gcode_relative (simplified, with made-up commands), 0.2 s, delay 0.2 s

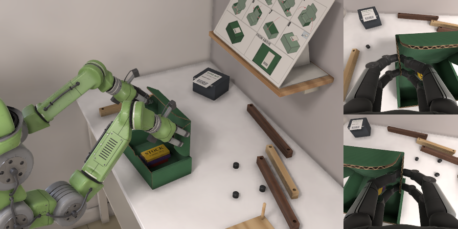R 641 -109 180, 72 10 -69, 13 -99 0, 0, tips 19 -3 143, 18 9 145, -18 6 144, -18 -6 145. L 643 100 180, 72 -12 -68, -16 -99 0, 0, tips 19 2 144, 18 -11 147, -18 -7 144, -18 5 145. Base. Camera -34 -1064 1125, 45 67 -59, 83 -56 0

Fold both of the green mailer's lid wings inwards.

T1 G91 G1 X-1.0 Y-2.4 Z0.0 A0.2 B0.1 C2.2 S0.0
T2 G91 G1 X-0.7 Y1.9 Z-0.3 A-0.2 B0.1 C-2.1 S0.0
